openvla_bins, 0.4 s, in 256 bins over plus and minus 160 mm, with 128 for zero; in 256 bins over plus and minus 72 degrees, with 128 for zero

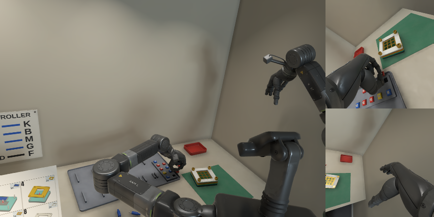R 464 -48 1007, -10 91 40, 14 -38 91, 96, tips 15 -12 123, 21 106 124, 4 106 125, -13 107 122, -28 104 102. L 73 316 1208, -4 90 43, -83 20 -51, 0, tips 18 -38 105, 20 -53 107, 7 -45 64, -10 -42 57, -21 -41 52. Base. Camera 1599, 10 -91 -39

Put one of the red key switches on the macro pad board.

128 128 128 128 128 128 255 128 128 128 128 128 128 128 128 128 128 128 128 128 128 128 190 115 133 126 141 134 0 128 128 128 128 128 128 128 128 128 128 128 128 128 128 128 128 128 128
